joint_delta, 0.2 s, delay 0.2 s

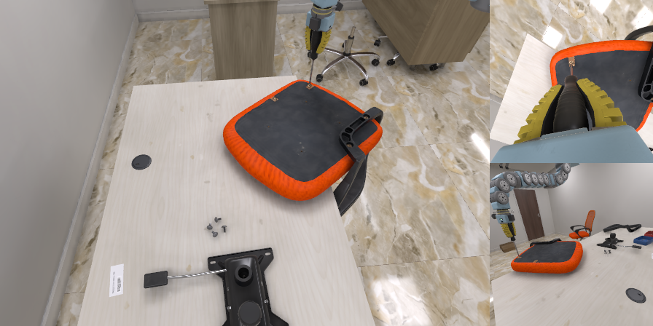R joints 25 27 -13 -1 -4 -26 -116, 796 -64 244, 0 0 -100, -89 -46 0, 18. Torso joints 428. Base. Camera -20 592 854, 57 -25 -78, -43 -90 -2

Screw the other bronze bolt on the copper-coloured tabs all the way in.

R496499504502499499497486 B500500500
